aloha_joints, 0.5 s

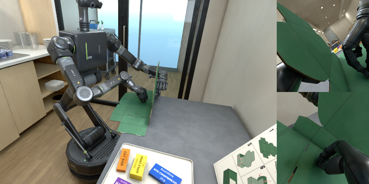R joints 45 11 -76 102 0 -76 65, 439 91 19, 22 8 -97, 92 30 24, 0, tips 14 42 124, 24 55 126, 7 53 126, -10 40 66, -21 39 60. L joints 37 38 -38 75 129 -53 -85, 533 134 83, 23 -66 -71, -24 67 -70, 0, tips 15 -41 124, 24 -50 125, 6 -49 125, -10 -41 61, -22 -41 55. Torso joints 299. Base. Camera 895 -779 557, -45 78 -43, 85 52 5
[0.649, 0.663, -0.661, 1.305, 2.252, -0.921, -1.487, 0.00, 0.015, -0.041, 0.124, 0.024, -0.050, 0.125, 0.006, -0.049, 0.125, -0.010, -0.041, 0.061, -0.022, -0.041, 0.055, 0.781, 0.188, -1.328, 1.783, -0.005, -1.334, 1.127, 0.00, 0.014, 0.042, 0.124, 0.024, 0.055, 0.126, 0.007, 0.053, 0.126, -0.010, 0.040, 0.066, -0.021, 0.039, 0.060, 0.299, 0.000, 0.000, 0.000]

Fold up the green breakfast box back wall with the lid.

[0.613, 0.741, -0.695, 1.487, 2.186, -0.815, -1.369, 0.00, 0.017, -0.055, 0.119, 0.022, -0.043, 0.123, 0.005, -0.043, 0.122, -0.010, -0.041, 0.061, -0.021, -0.041, 0.055, 0.637, 0.255, -1.452, 1.762, -0.610, -1.151, 1.417, 0.01, 0.019, 0.075, 0.108, 0.020, 0.038, 0.118, 0.004, 0.036, 0.116, -0.010, 0.040, 0.063, -0.020, 0.039, 0.057, 0.298, 0.000, 0.000, 0.000]
